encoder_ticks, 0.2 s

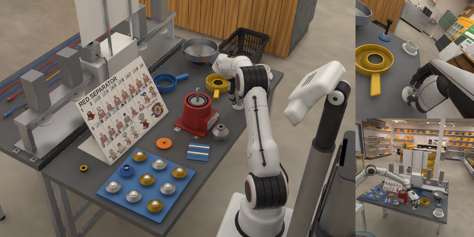R joints 60 43 79 -60 56 73, 328 -683 807, -1 0 -100, -50 -86 1, 34, tips 21 39 176, 34 94 178, 9 94 178, -14 57 94, -30 56 85. Torso joints 424. Base. Camera -19 950 2086, 29 -71 -65, -93 -38 0
2733,2533,2943,1362,2684,2883,34,21,39,176,34,94,178,9,94,178,-14,57,94,-30,56,85,424,0,0,2048

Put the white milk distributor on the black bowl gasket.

2733,2536,2946,1360,2677,2891,33,21,39,176,34,94,178,9,94,178,-15,57,94,-30,56,84,424,0,0,2048
